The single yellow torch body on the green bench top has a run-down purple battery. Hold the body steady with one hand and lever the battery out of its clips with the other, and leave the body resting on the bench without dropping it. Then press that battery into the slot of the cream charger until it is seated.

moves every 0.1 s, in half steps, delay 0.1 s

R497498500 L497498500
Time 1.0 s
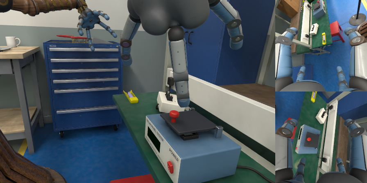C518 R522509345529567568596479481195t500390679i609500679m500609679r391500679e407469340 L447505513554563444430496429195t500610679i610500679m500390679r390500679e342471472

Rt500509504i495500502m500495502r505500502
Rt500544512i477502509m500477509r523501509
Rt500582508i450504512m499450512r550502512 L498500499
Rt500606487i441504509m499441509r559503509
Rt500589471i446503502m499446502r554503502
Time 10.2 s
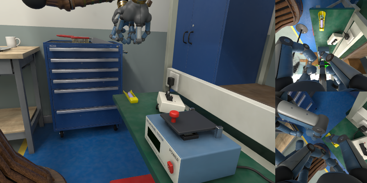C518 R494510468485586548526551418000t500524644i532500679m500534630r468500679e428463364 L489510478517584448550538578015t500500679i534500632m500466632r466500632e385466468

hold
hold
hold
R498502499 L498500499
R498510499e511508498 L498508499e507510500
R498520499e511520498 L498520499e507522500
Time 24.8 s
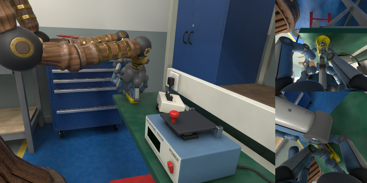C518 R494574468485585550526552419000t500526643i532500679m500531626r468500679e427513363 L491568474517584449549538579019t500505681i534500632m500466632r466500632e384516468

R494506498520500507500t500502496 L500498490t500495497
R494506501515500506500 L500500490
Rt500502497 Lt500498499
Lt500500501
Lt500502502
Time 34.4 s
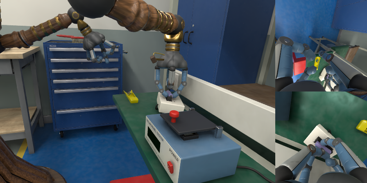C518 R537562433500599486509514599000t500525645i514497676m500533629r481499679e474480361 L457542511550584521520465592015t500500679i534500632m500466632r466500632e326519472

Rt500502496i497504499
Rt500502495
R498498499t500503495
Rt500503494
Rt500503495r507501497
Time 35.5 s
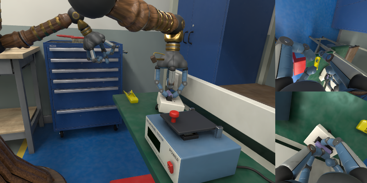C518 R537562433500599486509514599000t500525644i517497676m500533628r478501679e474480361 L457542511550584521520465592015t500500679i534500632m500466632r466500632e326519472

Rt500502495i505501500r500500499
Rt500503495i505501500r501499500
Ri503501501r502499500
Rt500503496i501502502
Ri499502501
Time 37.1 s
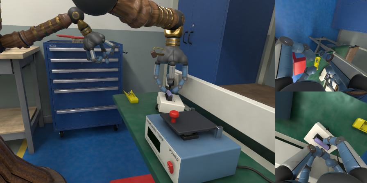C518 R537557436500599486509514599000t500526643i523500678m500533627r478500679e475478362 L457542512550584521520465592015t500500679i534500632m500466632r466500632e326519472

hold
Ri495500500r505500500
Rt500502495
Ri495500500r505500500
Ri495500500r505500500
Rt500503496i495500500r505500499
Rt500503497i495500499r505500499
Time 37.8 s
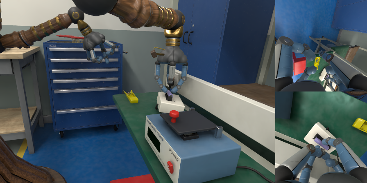C518 R537557436500599486509514599000t500525643i517500679m500533627r483500679e475478362 L457542511550584521520465592015t500500679i534500632m500466632r466500632e326519472

Ri495500499r505500499
Rt500502495i495500499r505500499
Rt500502496r503500500
Rt500502496i499500501r501500501
Rt500503495
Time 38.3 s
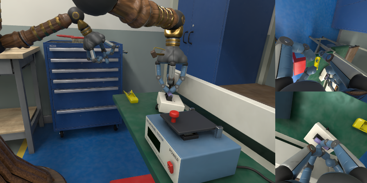C518 R537557436500599486509514599000t500525643i510500678m500533627r490500678e475478362 L457542511550584521520465592015t500500679i534500632m500466632r466500632e326519472

hold
hold
R498502499t500502496
R498506499r501500499
R496510499
R498512499t500503495i499501500
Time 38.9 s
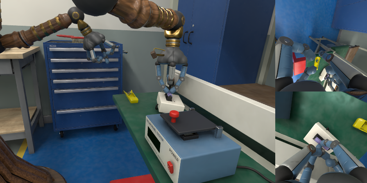C518 R537558436500599486509514599000t500525643i510499679m500533627r491500679e475478363 L457542511550584521520465592015t500500679i534500632m500466632r466500632e326519472

R498512499i498501499
R498510499i497502498r499501500
Ri496503498r498501501
R498506499i495503497r497502501
Ri494504497r497502502
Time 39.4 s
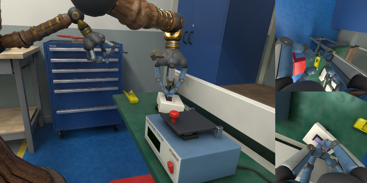C518 R537560436500599485509514599000t500526643i511499679m500533627r491500678e474479363 L457542511550584521520465592015t500500679i534500632m500466632r466500632e326519472

hold
hold
R501508498
R501512498i499500500r500500501
R500516497t500502495
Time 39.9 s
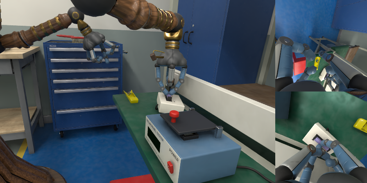C518 R537560436500599485509514599000t500525643i511500679m500533627r490500678e474479363 L457542511550584521520465592015t500500679i534500632m500466632r466500632e326519472

R500518497i497501499
R500518497i495503498r497502502
Rt500503495i492505496r496504502
R499520494t500503496i490507495r494506503
hold
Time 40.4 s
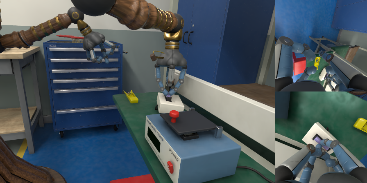C518 R537560436500599486509514599000t500525643i512498680m500533627r492499678e474479364 L457542511550584521520465592015t500500679i534500632m500466632r466500632e327519472

hold
hold
R500494497
R498486496
R494472495i501498500r502499499
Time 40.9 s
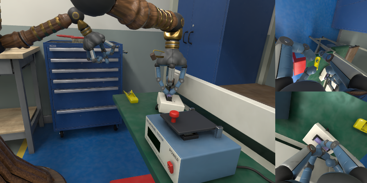C518 R537559436500599485509515599000t500526643i508503678m500533627r488503680e474479363 L457542512550584521520465592015t500500679i534500632m500466632r466500632e327519472

R488452496t500502495i504494501r505495497
R482444494r504496498
R482452491t500503496i502499501r501499499
R489474494i499502500r499501500
R497494498t500503497i499502500
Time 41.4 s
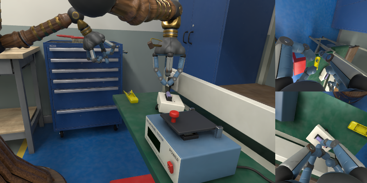C518 R534548434501599486509514599000t500526643i511499679m500533627r491499678e474479358 L457542511550584521520465592015t500500679i534500632m500466632r466500632e326519472

hold
R497496498502500497500t500495515i504500490m500501505r495501491
R488486493507498490500t500476534i516500468r484501468 L497498498
R478480486511498486500i523500460r477500460
R468474479517498480500 L497498498
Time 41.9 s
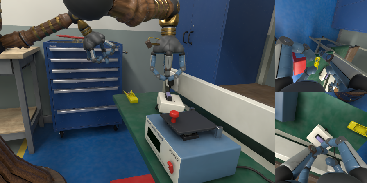C518 R533546434505599489509510599000t500514668i517499658m500534632r483500657e473481355 L457542511550584521520465592015t500500679i534500632m500466632r466500632e326519472

R460470473521496475500t500492505
R454470468522496474500t500497502i506500497r494500497
R452472464519496474500i503500496r497500496
R452474464518496476500i502500496e419550435
R453476466518496479500e407554451
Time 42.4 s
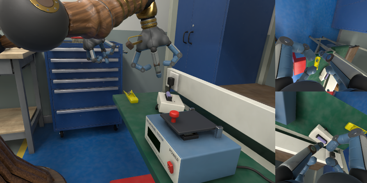C518 R522538427529595509505489599014t500500679i533500634m500534632r467500633e455497335 L457542511550584521520465592015t500500679i534500632m500466632r466500632e326519472

R459480467516498482500r499500499e404552469
R464482471512498484500e415540477
R469484475509498484500e435522470
R471486476510498487500e449512462
R471486476508498489500e451508462
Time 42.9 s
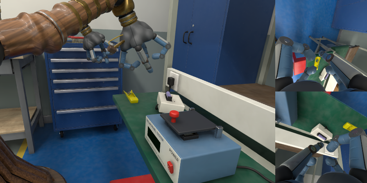C518 R513533419544587522500476597014t500500679i534500632m500534632r466500632e431509323 L457542511550584521520465592015t500500679i534500632m500466632r466500632e327519472

R477490483506500492500
R489496492
hold
hold
hold
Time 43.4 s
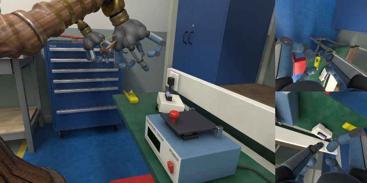C518 R509531416548584525498472596014t500500679i534500632m500534632r466500632e423510317 L457542511550584521520465592015t500500679i534500632m500466632r466500632e327519472

hold
hold
hold
hold
hold
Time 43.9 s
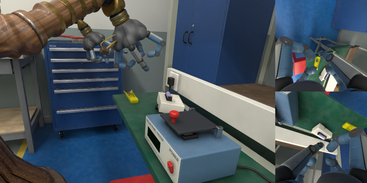C518 R509531416548584525498472596014t500500679i534500632m500534632r466500632e423510317 L457542511550584521520465592015t500500679i534500632m500466632r466500632e327519472

hold
hold
hold
hold
hold
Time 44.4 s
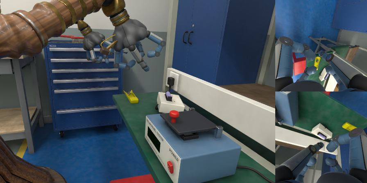C518 R509531416548584525498472596014t500500679i534500632m500534632r466500632e423510317 L457542511550584521520465592015t500500679i534500632m500466632r466500632e327519472

done
